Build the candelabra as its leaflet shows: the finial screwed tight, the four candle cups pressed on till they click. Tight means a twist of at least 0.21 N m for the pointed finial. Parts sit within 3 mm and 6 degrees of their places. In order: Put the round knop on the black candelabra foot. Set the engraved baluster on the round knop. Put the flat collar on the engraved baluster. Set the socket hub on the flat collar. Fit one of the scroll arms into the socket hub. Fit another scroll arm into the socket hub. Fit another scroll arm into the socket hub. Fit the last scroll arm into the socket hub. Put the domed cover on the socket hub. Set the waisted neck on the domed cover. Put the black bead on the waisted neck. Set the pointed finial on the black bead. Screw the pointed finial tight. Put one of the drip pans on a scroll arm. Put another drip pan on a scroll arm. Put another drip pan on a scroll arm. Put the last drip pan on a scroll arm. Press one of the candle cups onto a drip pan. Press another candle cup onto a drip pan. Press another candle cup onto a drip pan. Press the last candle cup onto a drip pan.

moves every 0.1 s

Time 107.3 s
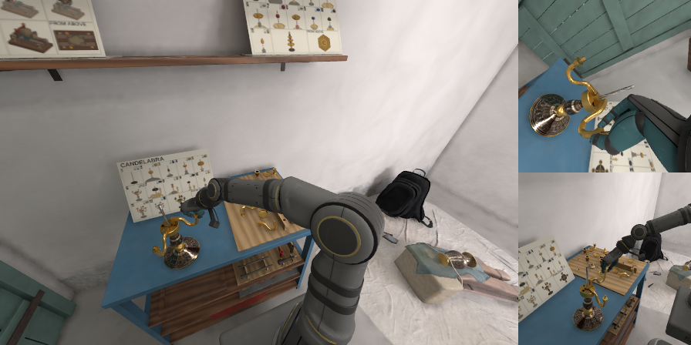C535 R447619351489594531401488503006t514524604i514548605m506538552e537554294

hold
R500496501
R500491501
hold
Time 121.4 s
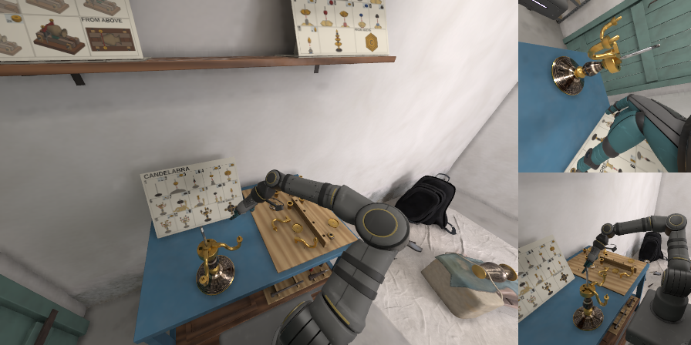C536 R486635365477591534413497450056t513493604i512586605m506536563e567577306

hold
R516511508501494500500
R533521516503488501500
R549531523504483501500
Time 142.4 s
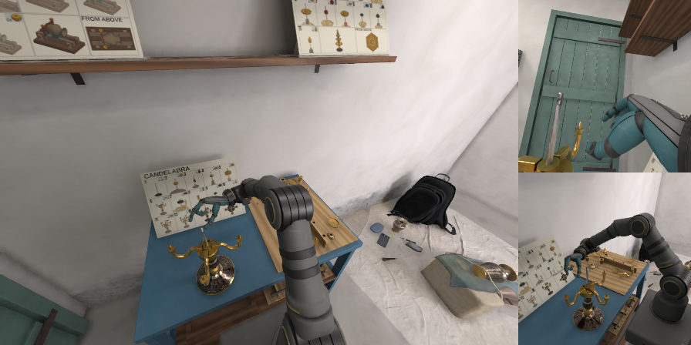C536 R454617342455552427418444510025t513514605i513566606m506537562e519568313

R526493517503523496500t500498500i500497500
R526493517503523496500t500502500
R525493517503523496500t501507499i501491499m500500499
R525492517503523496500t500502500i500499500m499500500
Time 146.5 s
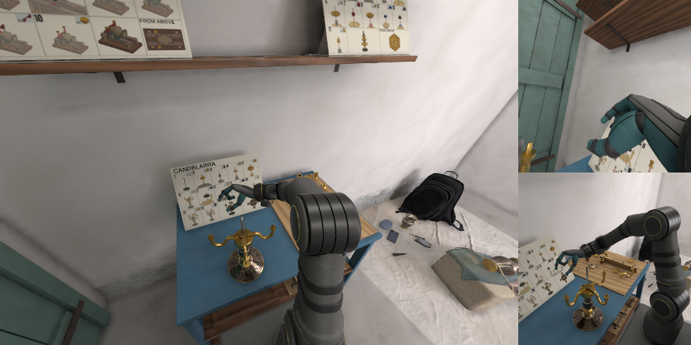C537 R469613357428562470433450556021t513516605i513562606m505537562e523557293

R501493500500503500500
R502478499500510498500
R505462498500517496500
R509450497500522495500
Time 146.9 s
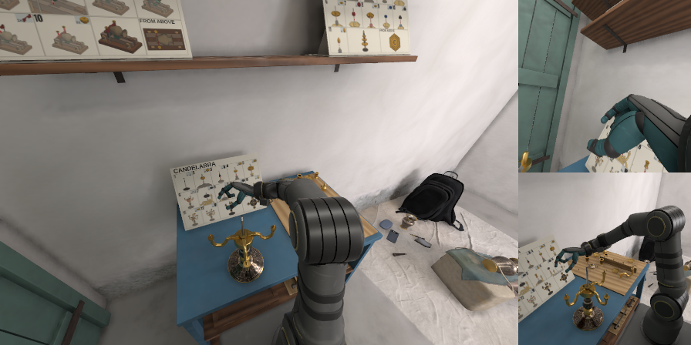C537 R469609357427564475437451561021t513516605i513562606m505537562e523555287

R513446498500525495500
R519446498500526495500
R525449498500526495500
R532454498500526495500e517506442
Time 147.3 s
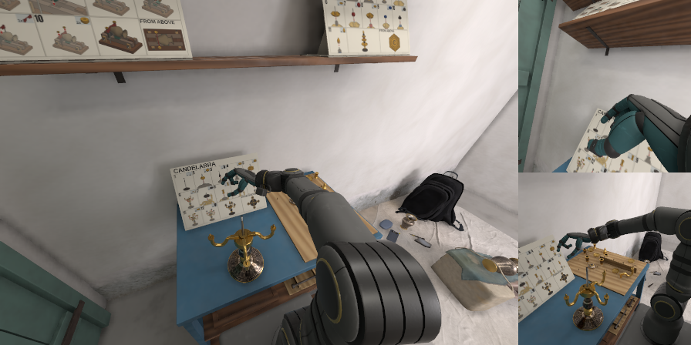C537 R474593357427568494452455575021t513516605i513562606m505537562e528553267

R539460499499526495500e513509448
R545467500499526495500e507511454
R549473500498525495500
R552480500498525495500
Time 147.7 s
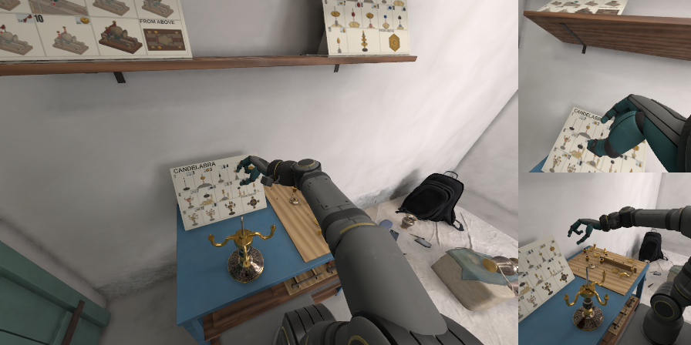C537 R487582357431571513472458586021t513516605i513562606m505537562e531556252

R553486500497526495500
R554492500497526496500
R554495501496526496500
R555498501496526496500
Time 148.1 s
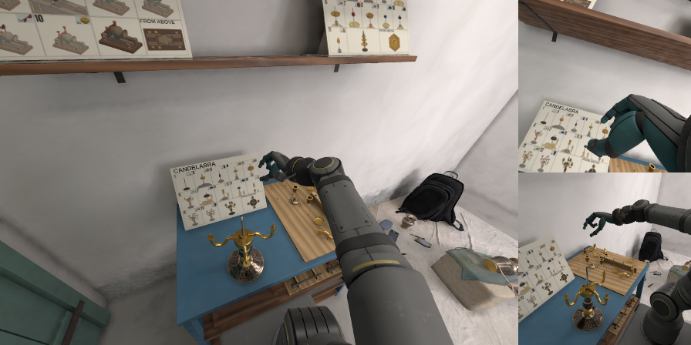C537 R504578357440575528495461592021t513516605i513562606m505537562e528559243

R555499501496526496500
R555500501496526496500
R555500501496526496500
R555500501495525496500e486502499
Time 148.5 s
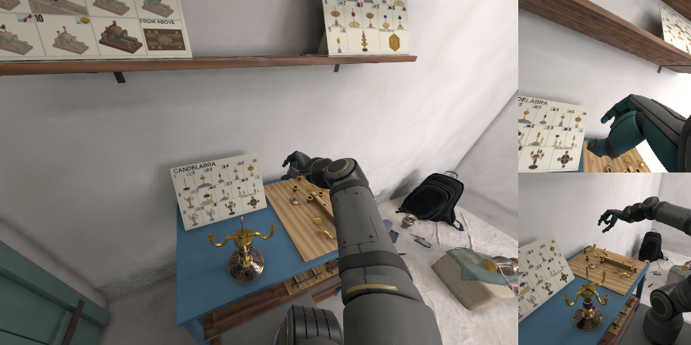C537 R521578357452578540519465592021t513516605i513562606m505537562e521560240

R555499502495525497500e491500501
R556499502495526497500e495499504
R556499502495526498500e490497508
R555501502495526498500
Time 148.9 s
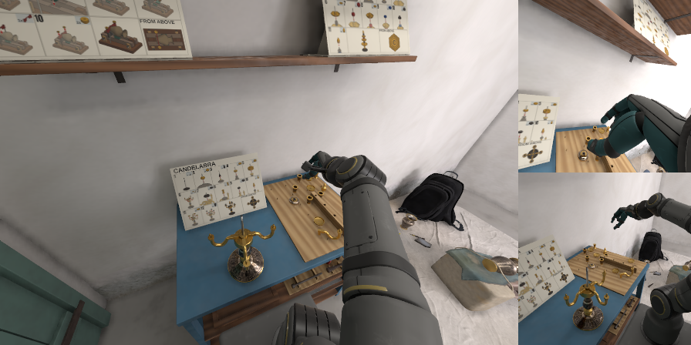C537 R538578358466582547542469585021t513516605i513562606m505537562e519560240

R555502502494526499500
R554506502494526499500
R553510502494526499500
R552517502495526499500
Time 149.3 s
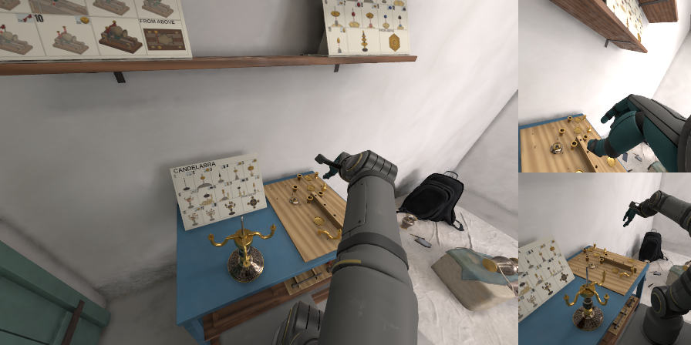C537 R555579358480585549563473573021t513516605i513562606m505537562e514558247

R549523503495526500500
R545530503495526500500
R540536503495526501500
R534542502495526501500
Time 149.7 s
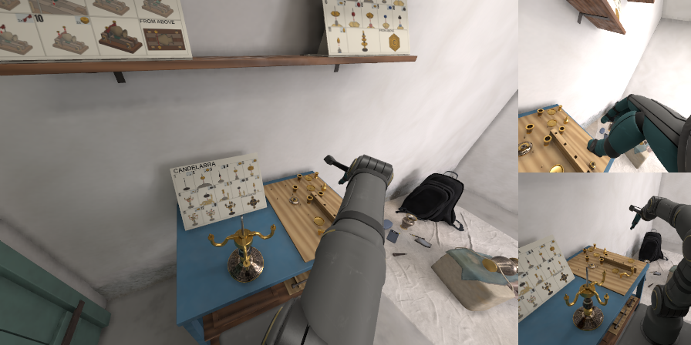C537 R570587359493587548581477554021t513516605i513562606m505537562e510556255

R527547502495526502500
R520551501495526502500
R514554502495526502500
R508555502495526502500
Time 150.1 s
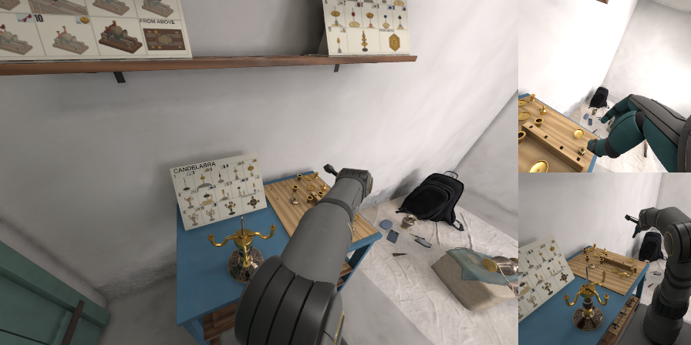C537 R578602359504590544593481531021t513516605i513562606m505537562e506556266

R504556502496526503500
R502556501496526503500
R500557501496526504500e482513548
R500557501496526504500e483517551
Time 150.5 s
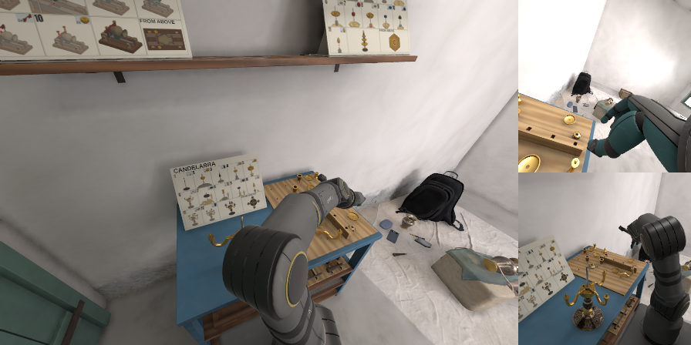C537 R579619359512592538599485506021t513516605i513562606m505537562e501558279

R499557501497525504500e484521552
R500557501497525505500e487524552
R500557501497525505500e491527551
R500554501497524505500
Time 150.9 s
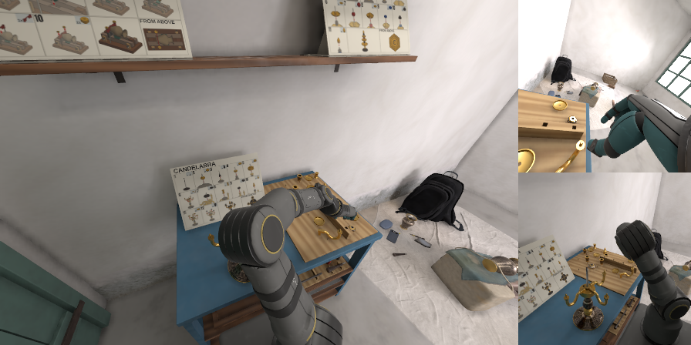C537 R579636359517594531597489480021t513516605i513562606m505537562e496565295

R500546501498520504500
R500530500499513503500
R500516500
hold
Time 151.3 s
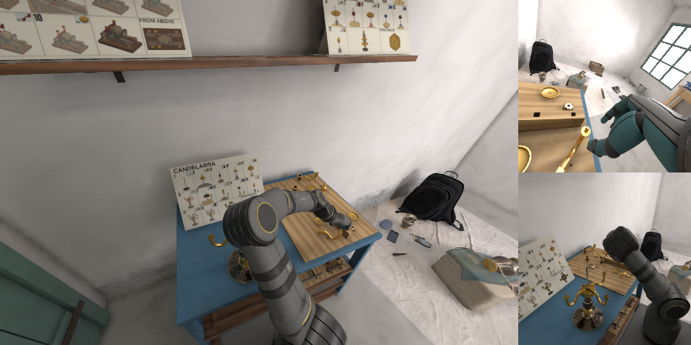C537 R579648359519595526593492463021t513516605i513562606m505537562e495571304

hold
hold
hold
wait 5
R509509504
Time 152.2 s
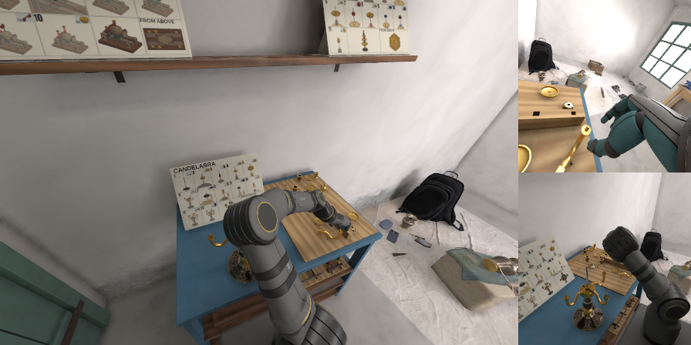C537 R579648359519595526592492463021t513516605i513562606m505537562e495571305

R518519507
R521527508
R517529506
R510525503
